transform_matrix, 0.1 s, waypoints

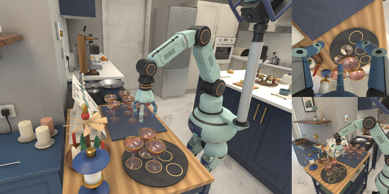R 501 112 162, 1 1 -100, -49 87 1, 89, tips 0 -53 146, 46 26 147, -45 26 147. Base. Camera 792 816 585, -36 -85 -38, -93 37 6
matrix: -0.871 -0.491 0.010 0.501 -0.491 0.871 0.012 0.112 -0.015 0.005 -1.000 0.162; gripper: 0.089; thumb: 0.000 -0.053 0.146; index: 0.046 0.026 0.147; middle: -0.045 0.026 0.147
base: 0.000 0.000 0.000

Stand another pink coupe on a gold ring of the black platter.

matrix: -0.876 -0.481 0.006 0.493 -0.481 0.877 0.005 0.036 -0.007 0.001 -1.000 0.164; gripper: 0.090; thumb: 0.000 -0.054 0.147
base: 0.000 0.000 -0.001
